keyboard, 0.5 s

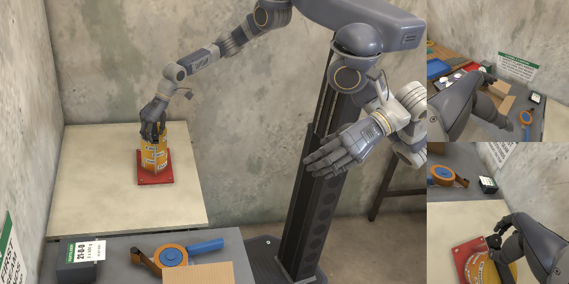R -153 920 1284, 1 100 0, -65 1 -76, 40, tips 15 19 124, 24 75 125, 6 74 125, -10 40 66, -21 39 59. L 276 580 778, -65 71 27, 49 11 87, 96, tips 15 12 123, 21 -106 124, 4 -106 125, -13 -107 122, -28 -104 102. Base. Camera 1132, 4 59 81, 100 -7 0

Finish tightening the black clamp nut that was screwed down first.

R> a1 r1 e13 L> s1
